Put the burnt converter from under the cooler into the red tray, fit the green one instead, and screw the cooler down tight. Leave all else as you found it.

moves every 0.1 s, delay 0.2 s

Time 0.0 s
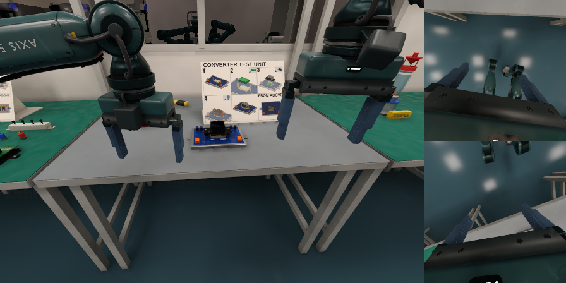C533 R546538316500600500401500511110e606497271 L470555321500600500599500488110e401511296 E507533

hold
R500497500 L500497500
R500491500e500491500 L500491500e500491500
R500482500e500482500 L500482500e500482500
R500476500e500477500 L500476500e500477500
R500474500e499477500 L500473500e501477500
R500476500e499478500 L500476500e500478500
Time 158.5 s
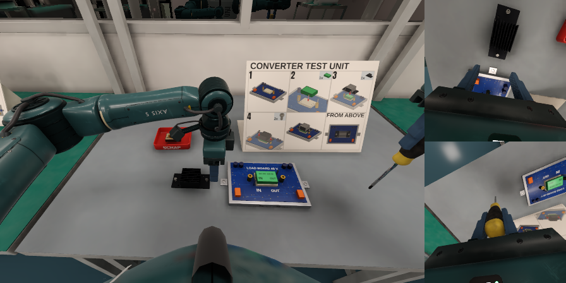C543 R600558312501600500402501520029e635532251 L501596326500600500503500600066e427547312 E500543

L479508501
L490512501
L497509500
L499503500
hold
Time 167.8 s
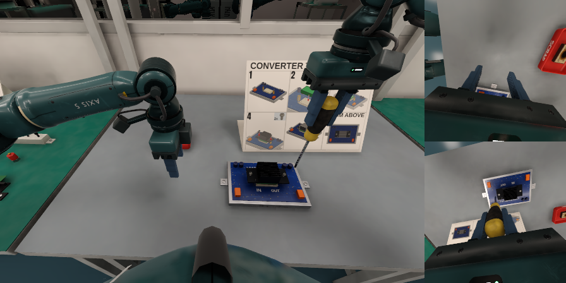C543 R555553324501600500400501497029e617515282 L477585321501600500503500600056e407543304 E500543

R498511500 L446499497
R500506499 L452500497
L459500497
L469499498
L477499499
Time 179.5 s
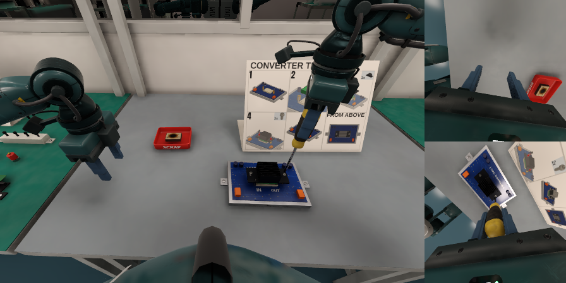C543 R551560326500600500531500595029e614512284 L441585318500600500504500600056e379542278 E500543

R500500499500441500500e501506502
R500500499500441500500
R501499500500441500500
R501500500499441500500
R501500500500440499500e500505502
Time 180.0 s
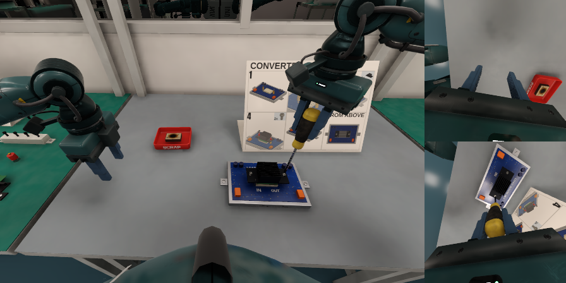C543 R552560325500600501430500571029e615516285 L441585318500600500504500600056e379542278 E500543

R500500500500444500500
R500499500500465500500
hold
R500500500
hold
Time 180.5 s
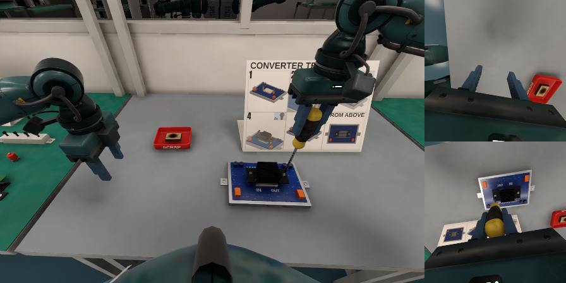C543 R552560325500600500400500493029e615519286 L441585318500600500504500600056e379542278 E500543

hold
hold
R500500500500499500500
hold
R500500500500500500500
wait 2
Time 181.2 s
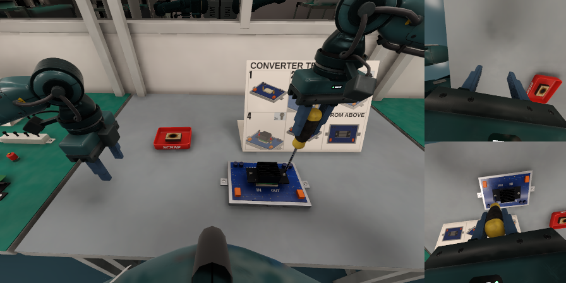C543 R552560325500600500400500492029e615519286 L441585318500600500504500600056e379542278 E500543

R500505500500501500500
R500510500500503500500
R500510500500509500500
R500506500500518500500
R499505500500534500500e500497499
R499505500500549500500e499493498
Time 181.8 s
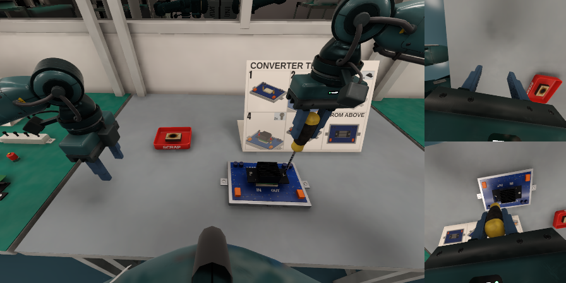C543 R552563325500600500400500499029e616520286 L441585318500600500504500600056e379542278 E500543

R499505500500557500500e499493498
R499505500500558500500e500495498
R499505501500559501500e500496498
R500505501500559501500e500496498
R500505501500559501500e500496498
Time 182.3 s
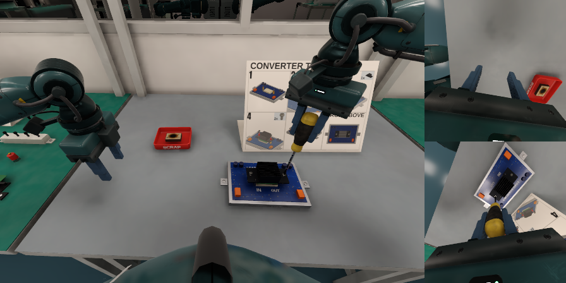C543 R552563326501600501434500575029e615517285 L441585318500600500504500600056e379542278 E500543

R499505501500558500500e500495498
R499505501500559500500e499494498
R500505501500559501500e500494497
R500506501501558501500e500495497
R500506501500558501500e499495498
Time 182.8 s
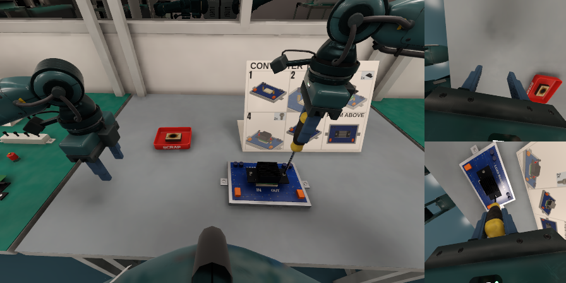C543 R552563326501600500545499589029e614512284 L441585318500600500504500600056e379542278 E500543

R500506502500559500500e499495498
R500506502500559500500e499493497
R500506501501559500500
R501506501501559500500
R501506501501558501500
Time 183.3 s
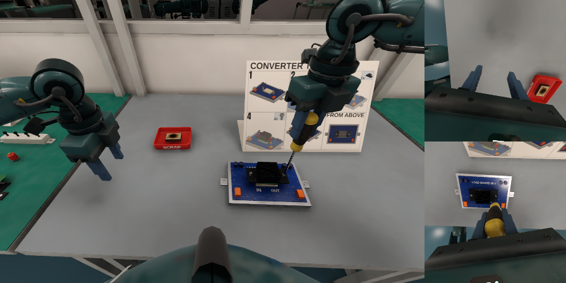C543 R552563327501600500600499502029e613508283 L441585318500600500504500600056e379542278 E500543

R501506501501558501500e498492496
R500506501501559500500
R500506501501559500500
R501506501501558500500
R501504501501555500500e498491495
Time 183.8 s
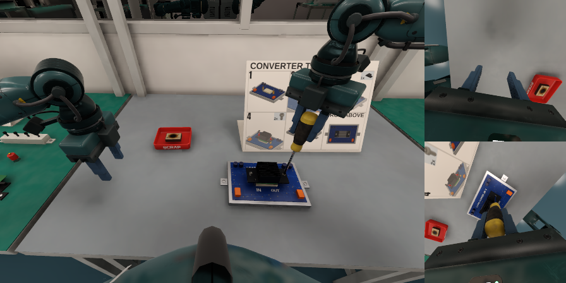C543 R552563327501600500558499419029e612504281 L441585319500600500504500600056e379542278 E500543

R500498501501535500500e498491495
R500491501501509500500
R500490501501478500500
R500495500500454501500
R500500500500443500500
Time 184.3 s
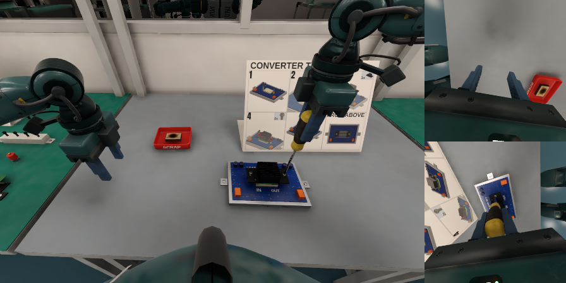C543 R552561327501600500495500400029e611501279 L441585318500600500504500600056e379542278 E500543

R499501501500442500500e502508504
R499500500500441500500
R499499500500441500500
R499500500500441500500
R499500500500441500500e502507503
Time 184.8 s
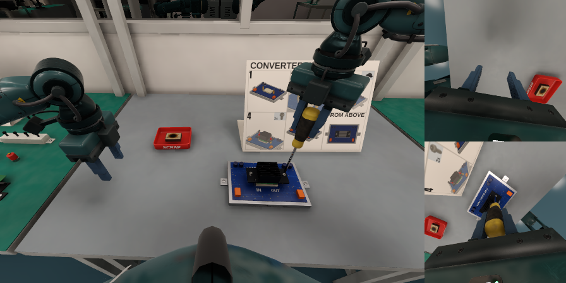C543 R552560327501600500584500446029e613506282 L441585318500600500504500600056e379542278 E500543

R499500499499441500500
R499500499500441500500
R500500499500440501500e502508502
R500500499499440500500
R500500499500441500500
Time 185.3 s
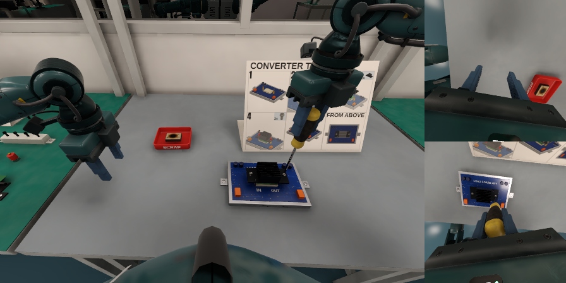C543 R552560326501600500591499541029e614510283 L441585318500600500504500600056e379542278 E500543

R500500499500441500500
R500500499500441500500e501506502
R500500499499440500500
R501500499499441500500
R501500499500441500500e502506501
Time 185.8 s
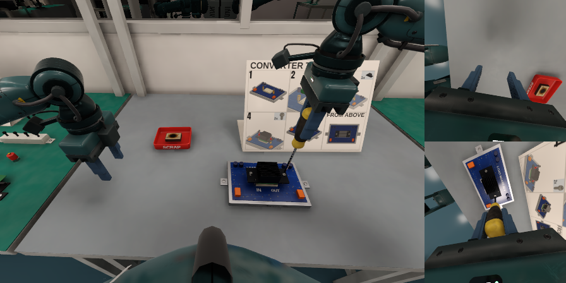C543 R551560326501600501504499600029e614514285 L441585318500600500504500600056e379542278 E500543

R501500499500440500500
R500500500499441500500
R500500500499441500500e500505502
R501500500500444500500
R501499500500465500500
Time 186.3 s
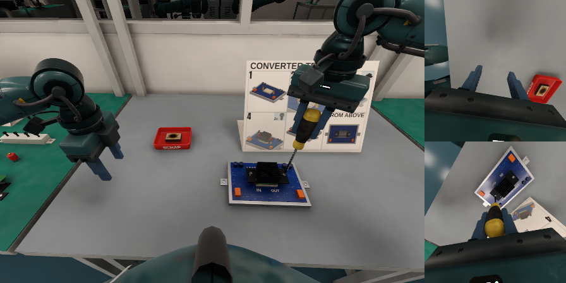C543 R552561325501600500413500549029e615519286 L441585318500600500504500600056e379542278 E500543

R500500500500487500500
hold
hold
hold
hold
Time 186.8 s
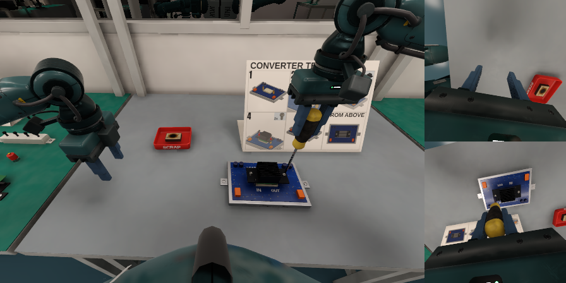C543 R552560325501600500400501498029e615520286 L441585318500600500504500600056e379542278 E500543

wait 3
R500505500500498500500
R500510500
R500510500500505500500
R500506500500516500500
R500506500500534500500
R500505500500549500500e500495498
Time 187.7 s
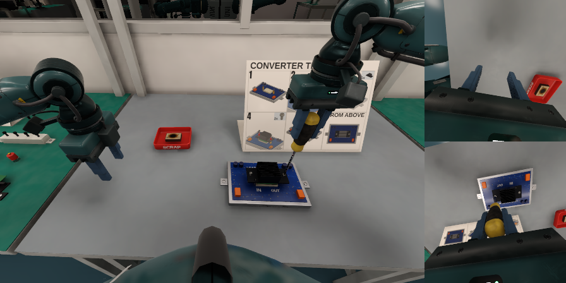C543 R552563325501600500400501499029e616521286 L441585318500600500504500600056e379542278 E500543

R499505500500556500500e500492497
R499505500500559500500
R499505500500559500500
R500505501500559501500
R500505501500558501500e501495497
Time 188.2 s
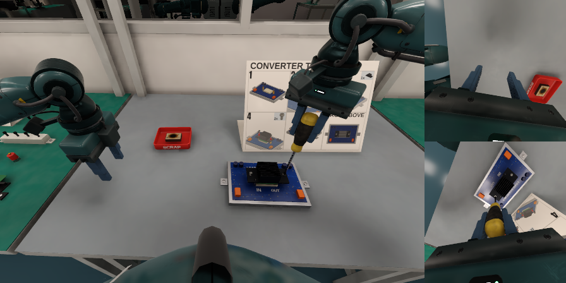C543 R552563326501600501443500582029e615518286 L441585318500600500504500600056e379542278 E500543

R500505501500559501500e500493497
R499505501500559500500e499494498
R499505501500559500500e499494498
R500505501500558501500e500495497
R500505501501559501500e501496497
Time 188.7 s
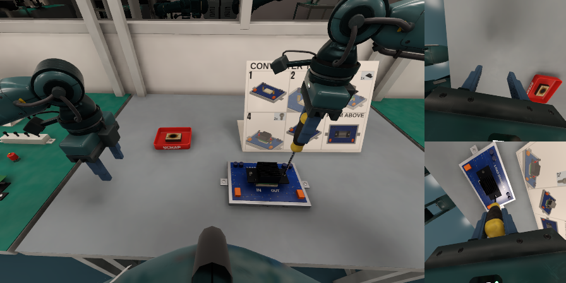C543 R552563326501600500545499589029e614514285 L441585318500600500504500600056e379542278 E500543

R500505501501559501500e500495497
R500505501500558501500e499494497
R500505501500559501500e499494497
R500505501501559500500e499493497
R500505501501559500500e499493497
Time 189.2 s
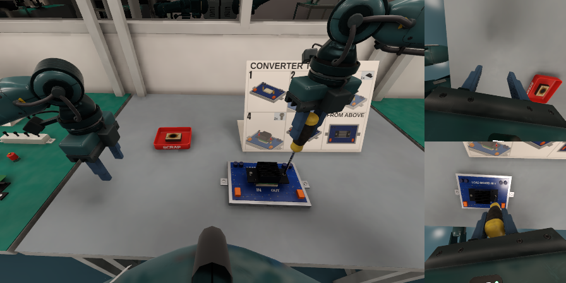C543 R552563326501600500599499513029e614511283 L441585318500600500504500600056e379542278 E500543

R501505501501558501500e500494496
R501505501501559501500e500494496
R501505501501559500500e499494497
R500505501500559500500e498493497
R500504501500555500500e498492496
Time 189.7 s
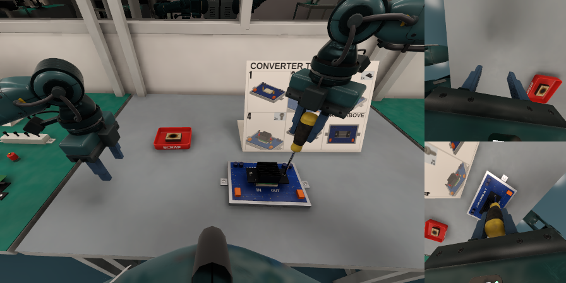C543 R552563326501600500549500413029e613506282 L441585318500600500504500600056e379542278 E500543

R500498501501535500500
R500491501501509500500
R500490501501479501500
R500495500500454501500
R500500500500443500500
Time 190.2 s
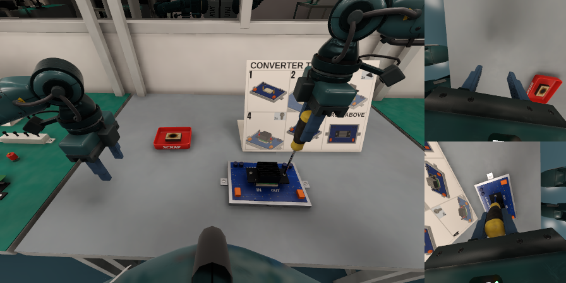C543 R552561326501600500491500400029e612502280 L441585318500600500504500600056e379542278 E500543

R499500500500441500500e502507504
R499500500500441500500
R499500500500441500500
R500500500500441500500
R500500500500441500500e501506502
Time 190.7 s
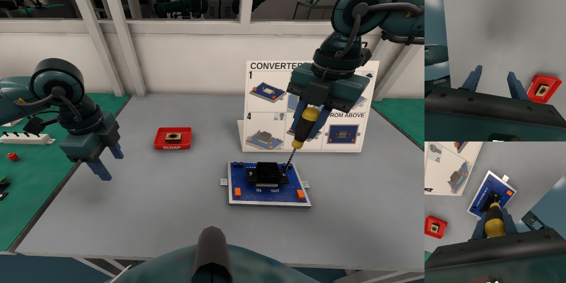C543 R552561326501600500578500437029e613507282 L441585318500600500504500600056e379542278 E500543

R499500499500440500500
R499500499500441500500
R500500499500440500500
R500500499499441500500e501507503
R500500499499441500500
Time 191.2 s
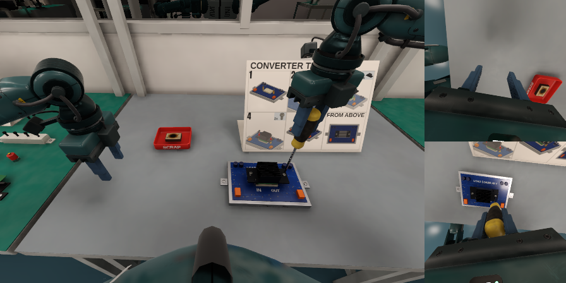C543 R552560326501600501591499541029e614512284 L441585318500600500504500600056e379542278 E500543

R499500499500440500500
R500500499500440500500e502506501
R501500499500441500500
R501499500499441500500
R500500500499440500500e500507503
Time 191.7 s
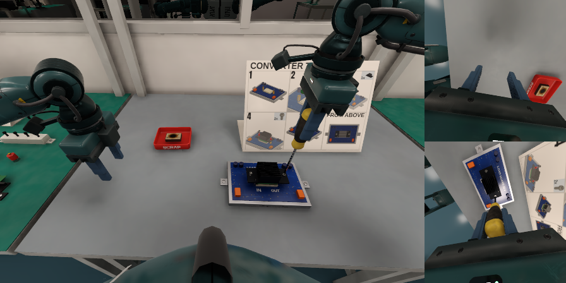C543 R551561326501600501504499600029e615516285 L441585318500600500504500600056e379542278 E500543

R500500500499441500500
R501500499500441500500
R501499500500441500500e501505501
R500500500500444500500
R500500500500465500500
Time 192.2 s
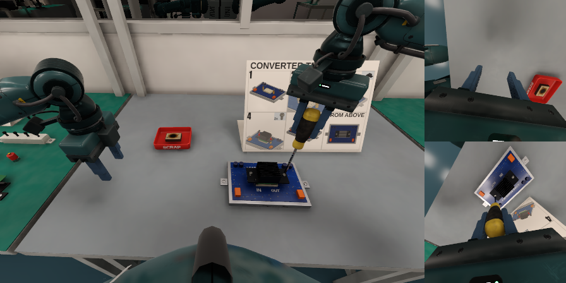C543 R552561325501600500408500540029e615520286 L441585318500600500504500600056e379542278 E500543

hold
R500500500500498500500
hold
hold
hold
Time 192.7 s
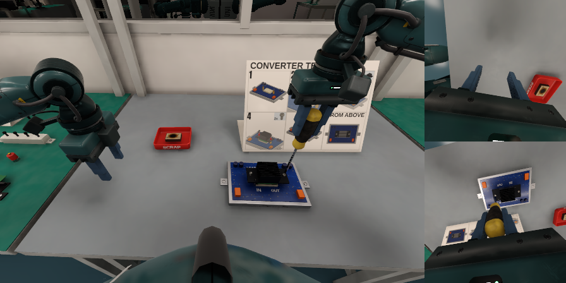C543 R552561325500600500400500498029e615521287 L441585318500600500504500600056e379542278 E500543

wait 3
R500505500500502500500
R500510499500505500500
R500510500500510500500
R500506500500518500500
R500505500500534500500e500495498
R500505500500549500500
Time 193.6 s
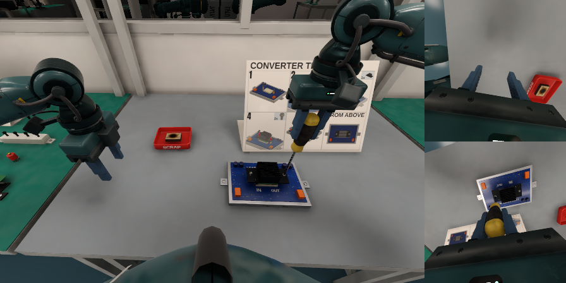C543 R552563325500600500400500506029e616522287 L441585318500600500504500600056e379542278 E500543

R500505500500556500500
R499505500500558500500
R499505500500558500500e499495499
R500505501500558500500e499493498
R500505501500558501500e499494498
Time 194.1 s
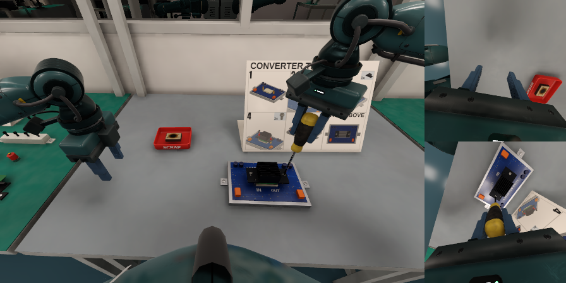C543 R552563326501600501439500579029e616520286 L441585318500600500504500600056e379542278 E500543

R500505501500557501500e500495498
R500505501500558500500e500495498
R500505501500558500500e500496498
R500505501500558500500e500496498
R500505501500559500500e500495498
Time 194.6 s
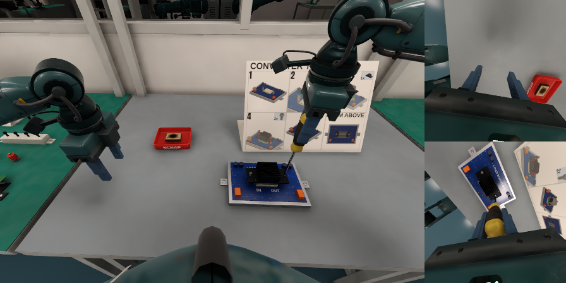C543 R552563326501600500540499592029e615516285 L441585318500600500504500600056e379542278 E500543

R500505501500558501500e500495497
R500505501500557501500e500495497
R500505501500558500500e500494497
R500505501500558500500e500494497
R500505500501558500500e500494497
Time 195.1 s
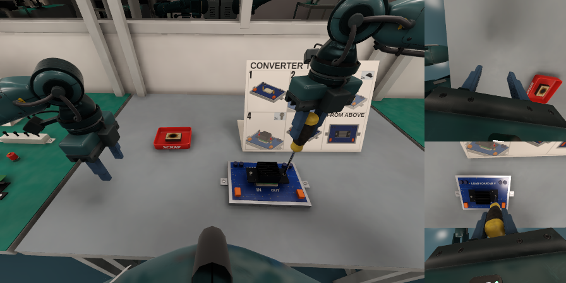C543 R552563326501600500600499509029e614512284 L441585318500600500504500600056e379542278 E500543

R500505500501558500500e500494497
R501505501501558500500e499494497
R501505501500557501500e499494496
R501505501500557500500e499493496
R500504500501554500500e499493497
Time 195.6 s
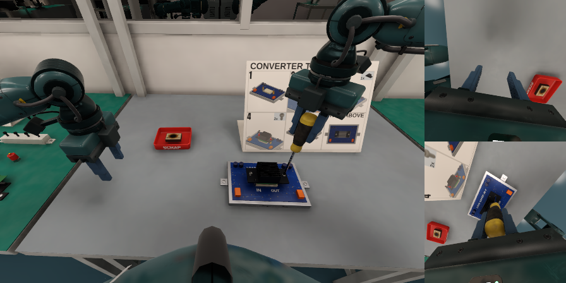C543 R552563326501600500547499412029e613507282 L441585318500600500504500600056e379543278 E500543

R500498500501535500500e499494497
R500491501500510500500
R500490501500478501500
R499495500500454501500
R500500500500443500500
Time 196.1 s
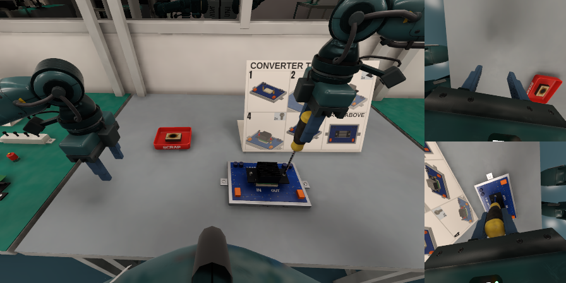C543 R552562326501600500489500401029e612505281 L441585318500600500504500600056e379542278 E500543

R500500501500441500500e502507503
R499500500500440500500
R499500499500441500500
R499500500500441500500
R500500500500440500500e502507502
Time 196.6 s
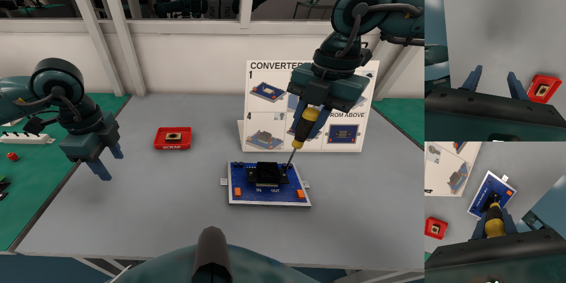C543 R552561326501600500577499436029e614509283 L441585318500600500504500600056e379542278 E500543

R499500500500440501500
R499500499500441501500
R500500499500441500500e501506502
R500500499500441500500
R500499499499440500500
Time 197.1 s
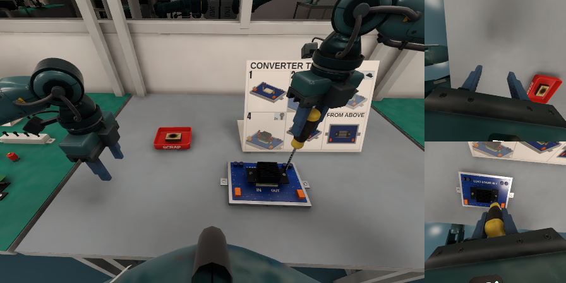C543 R552561326500600500592500539029e614514284 L441585318500600500504500600056e379542278 E500543

R500500499499441500500
R500500500500441500500e501506502
R500500499500440500500
R500499499500440500500
R501500500499441500500e501505501
